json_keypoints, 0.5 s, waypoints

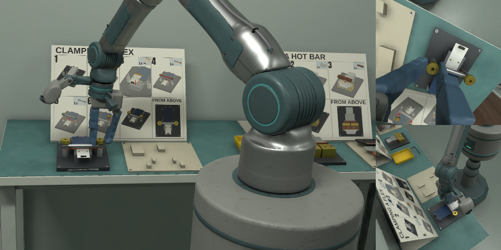R 587 309 61, -1 9 -100, -4 100 9, 25. Camera -1053 498 727, 90 -25 -34, -24 -97 7
{"arm": {"points": [588.1, 298.9, 180.7, 588.4, 287.0, 59.2, 586.4, 331.5, 63.0]}}

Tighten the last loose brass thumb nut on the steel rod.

{"arm": {"points": [588.3, 298.3, 180.1, 587.7, 294.8, 59.2, 594.9, 323.3, 61.9]}}
